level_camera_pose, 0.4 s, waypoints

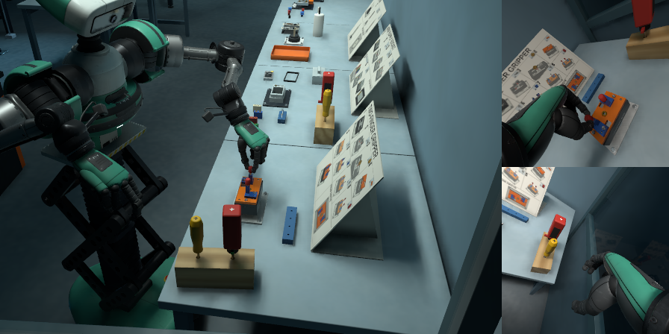R -273 608 761, 0 100 0, 90 0 -43, 65, tips 15 6 124, 23 87 126, 6 87 125, -10 40 66, -21 39 59. L 4 754 1132, -1 100 -4, -77 2 64, 3, tips 15 -32 124, 16 -56 126, 6 -44 68, -9 -40 60, -20 -39 54. Base. Camera 883, 0 55 83, 100 0 0
R432652440500600500590500457065t500500500i500500500m500500500r500500500l500500500 L501688533499600496423502564003t500500500i500500500m500500500r500500500l500500500 B500500500

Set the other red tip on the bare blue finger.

Rt499499500m500501500 L501689533499600496423502564000t501492498i501508497l501500500
